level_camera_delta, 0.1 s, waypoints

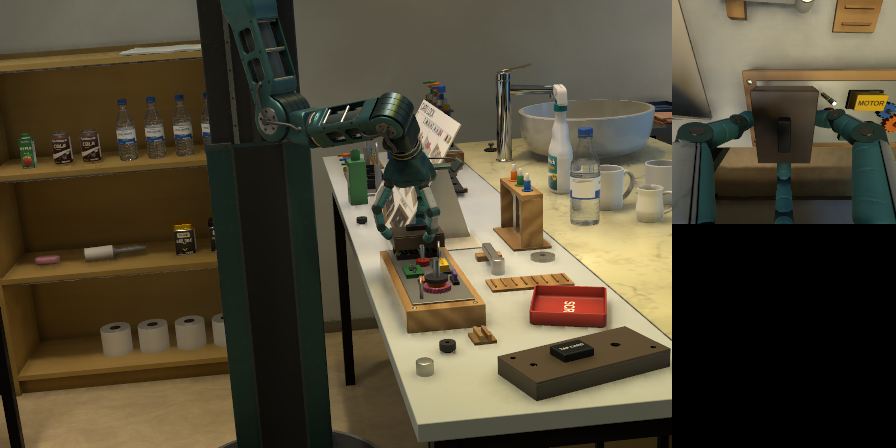R 114 460 1620, 0 100 0, -43 0 -90, 73, tips 0 -45 152, 39 23 152, -38 22 152. Base. Camera 1373, -2 26 97, 100 7 0

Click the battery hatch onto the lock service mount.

R500500500500500500485t500528492i469475487m530483489
